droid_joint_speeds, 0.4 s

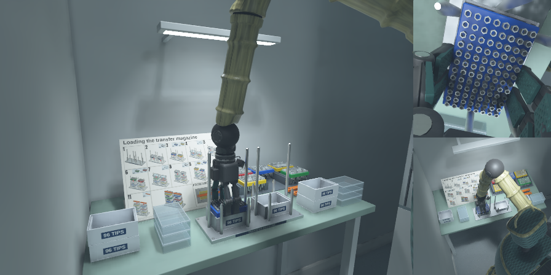R joints 130 -7 3 118 7 -12 -65, 622 -159 75, 0 -2 -100, -91 42 0, 73. Torso joints 768. Base. Camera 216 389 423, 65 -74 -18, -75 -66 0

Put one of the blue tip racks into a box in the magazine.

[-0.01, -0.01, -0.01, -0.01, 0.01, 0.00, -0.01, 0.45, -0.003, 0.000, 0.000, 0.000]
